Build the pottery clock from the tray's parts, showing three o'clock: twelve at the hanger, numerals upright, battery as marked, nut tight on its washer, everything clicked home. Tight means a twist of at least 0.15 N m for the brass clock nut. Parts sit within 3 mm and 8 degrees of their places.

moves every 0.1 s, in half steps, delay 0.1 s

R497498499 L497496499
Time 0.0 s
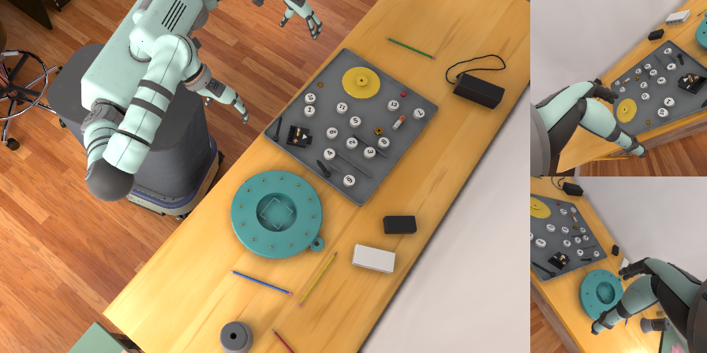C567 R480720387500600500592500461081t513490603i518589604m503590605e424697333 L527732460500600500408500539081t513510603i518411604m503410605e503722535

R496490501 L496490500e497490499
R493474503499500498500e487474505 L493472503499500498500e487470505
R489456504e477452507 L491454504e479450508
R488444502499500498500e476442509 L490442502499500498500e479438506
R494440500e478442511 L494438500e481436501
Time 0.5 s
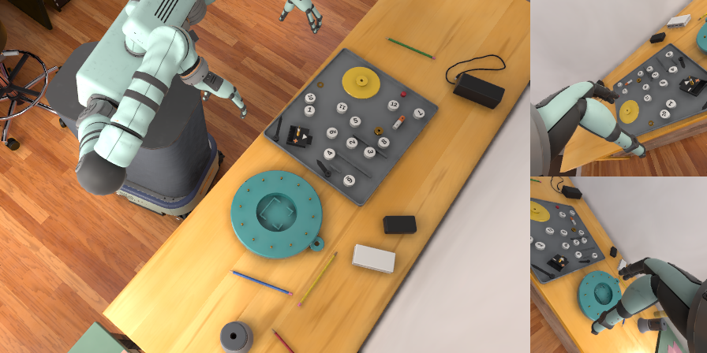C567 R478711387501600499592499461081t513490603i518589604m503590605e419688335 L525723460501600500408501539081t513510603i518411604m503410605e498712537

R499452498e484450508 L499452498e487448499
R504464499e490456506 L501464497e490456502
R504462499e490456506 L502462499e488454502
R500460500e487456505 L500462500e487452501
R499464498e489458504 L499464498e489456500
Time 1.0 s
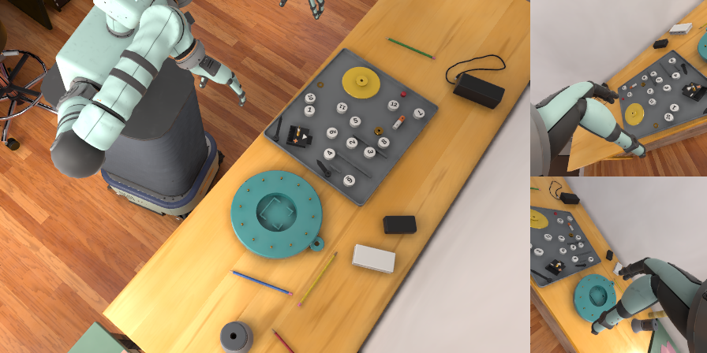C567 R479700387501600499592499461081t513490603i518589604m503590605e414674337 L526712460501600500408501539081t513510603i518411604m503410605e494697537

R501472497e493462503 L501470497500500500500e491460499
R503486497501500502500e496472501 L504486499e494470500
R503498497 L502500499501500502500
hold
hold
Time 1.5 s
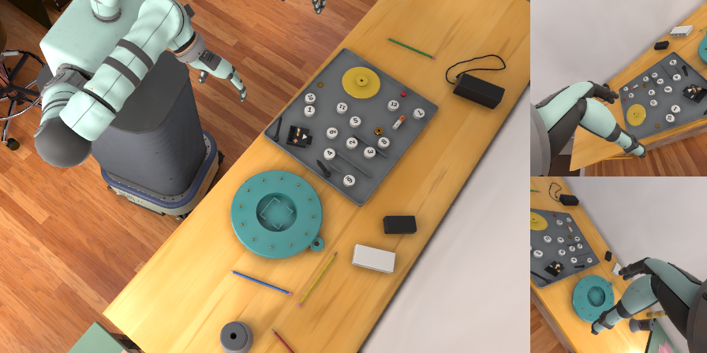C567 R480697387499600500592500461081t513490603i518589604m503590605e413668338 L527709460499600500408499539081t513510603i518411604m503410605e492691538

L497492499
hold
R490496495
R483496483501502497500
R471496464
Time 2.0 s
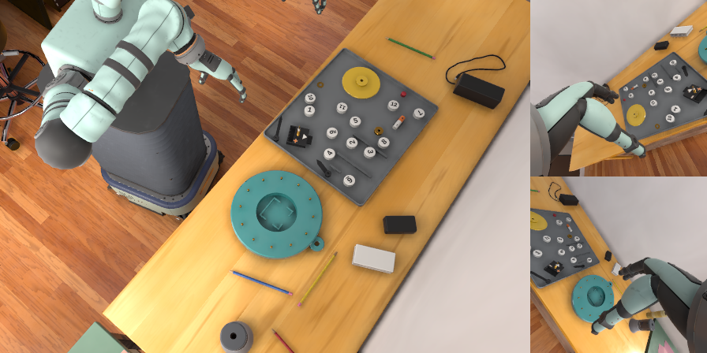C567 R478697385500600500592500460081t513490603i518589604m503590605e411669336 L527709460500600500408500539081t513510603i518411604m503410605e492691538

R456498442500504500500
R443496425500506500500
R437496419500508500500
R436496417498510501500
R438496417498512501500
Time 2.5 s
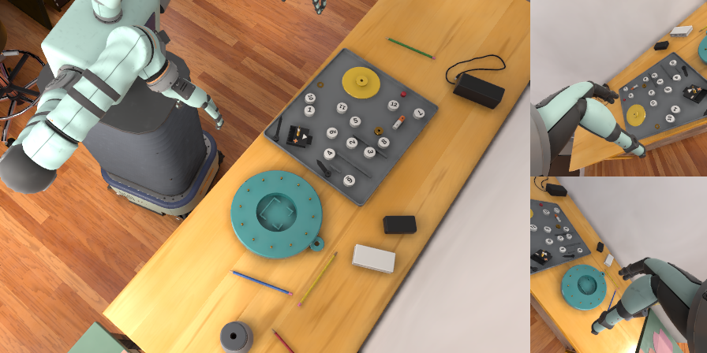C567 R462697363501600500589499454081t513490603i518589604m503590605e391676327 L527709460500600500408500539081t513510603i518411604m503410605e492691538

R438500417501514502500
R438504417501516502500
R438516417498516501500
R438536417498516501500
R436556417499516503500
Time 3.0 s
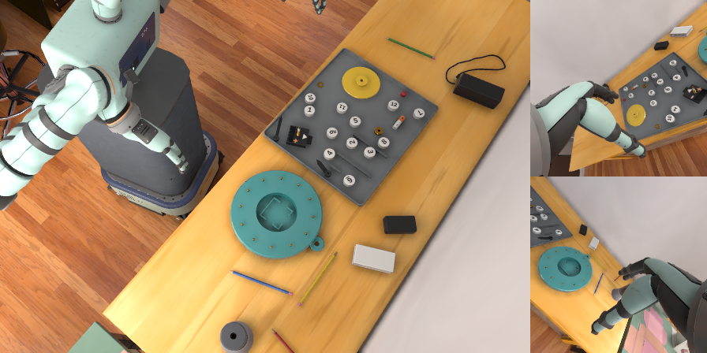C567 R446704340501600501581500442081t513490603i518589604m503590605e367689323 L527709460500600500408500539081t513510603i518411604m503410605e492691538

R436572417498514501500
R438580417498512501500e409566524
R438582417498512501500e418564532
R439578420500510500500e427554539
R442574426500506500500e435546542
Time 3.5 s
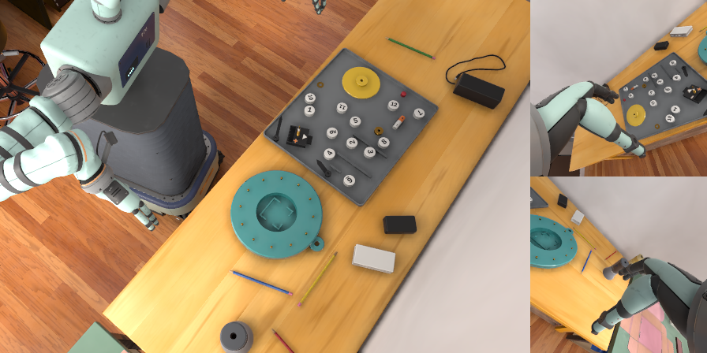C567 R431724319501600501575500434081t513490603i518589604m503590605e343707331 L527709459500600500408500539081t513510603i518411604m503410605e492691538

R452558437498504501500e454522537
R468538456498504501500e471500526
R483520479e486492514
R493504494
hold
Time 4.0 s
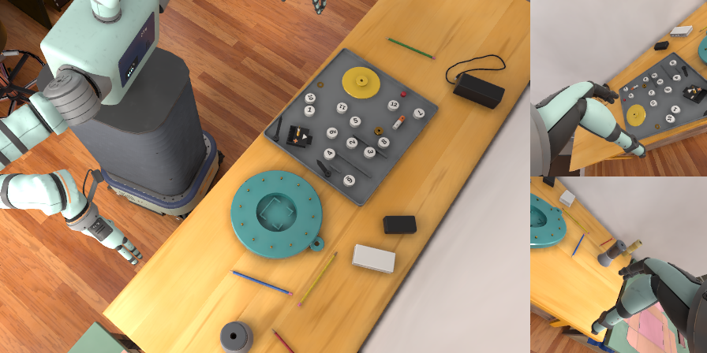C567 R423734309501600500574500432081t513490603i518589604m503590605e335710338 L527709459500600500408500539081t513510603i518411604m503410605e492691538

hold
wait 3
R497494503
R497492503
hold
hold
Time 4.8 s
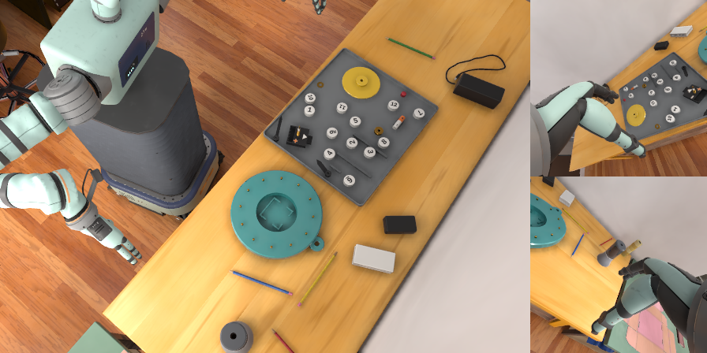C567 R423734309501600500574499432081t513490603i518589604m503590605e335710338 L527709459500600500408500539081t513510603i518411604m503410605e492691538

E501501
E514512
E539535
E565558
E577569
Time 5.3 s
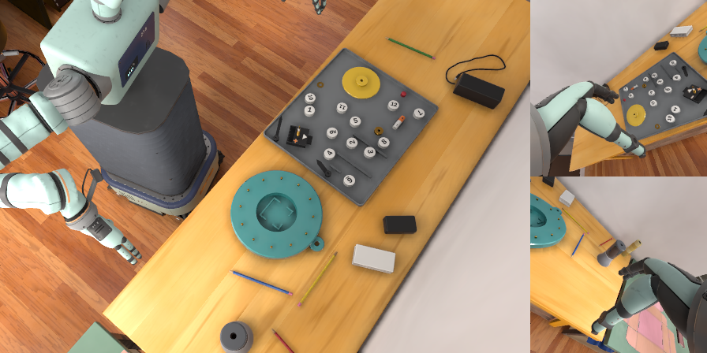C567 R423734309501600500574500432081t513490603i518589604m503590605e335710338 L527709459500600500408500539081t513510603i518411604m503410605e492691538

E567559
E541537
L498498502
hold
hold
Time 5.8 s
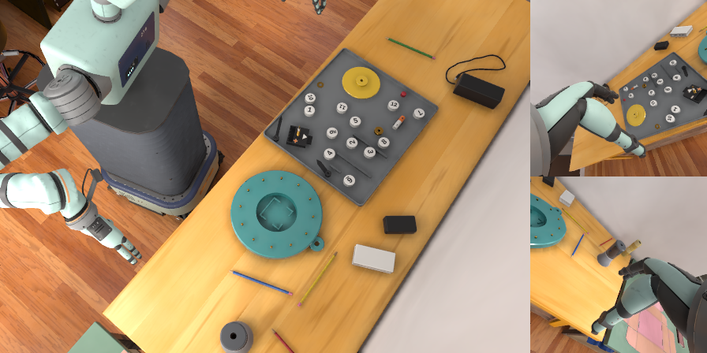C567 R423734309501600500574500432081t513490603i518589604m503590605e335710338 L527709460500600500408500539081t513510603i518411604m503410605e492691538

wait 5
Li501500500m501500500
Li502500500
Lm502500500
hold
hold
hold
hold
L498506496500506498500t500496501i500507501m500504500
L498520488498512498500i500508501m500505500
L500540476498522500500t500496501m500505500
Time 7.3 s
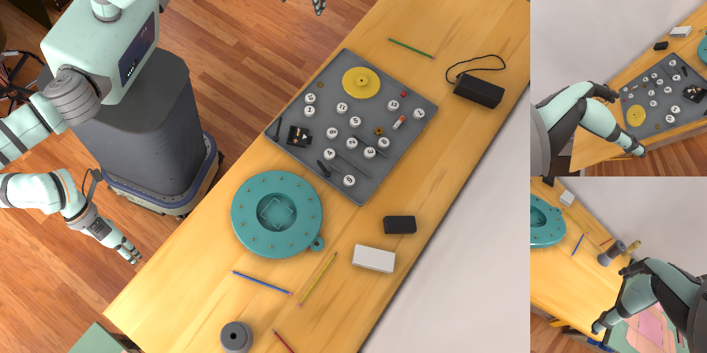C567 R423734309501600500574499432081t513490603i518589604m503590605e335710338 L527710458501600500409500542081t513508604i520415605m506412605e493692538

L502558464500532500500t500495500m500505500
L504570450500544500500t500490502i500504501
L503578436500556500500t500498500i501500500m500502500
L503580428500562500500i500499500m500501500
L503580422498562500500t500502499
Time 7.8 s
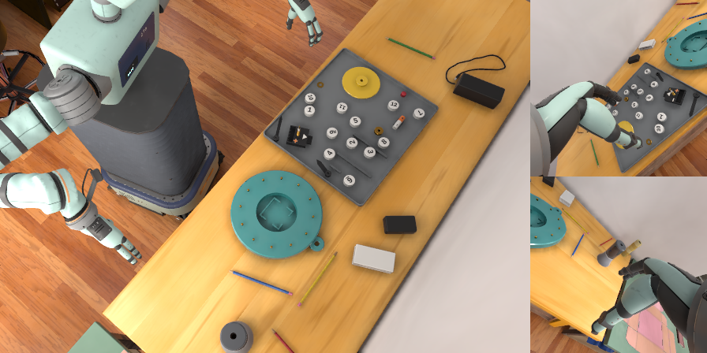C567 R423734309501600500574499432081t513490603i518589604m503590605e335710338 L528729445500600501433499574069t513501605i520420606m505418605e500706531

L503580420498562500500
L503582420498564498500
L503582422498564498500
L503582424500562500500
L501580434500556500500
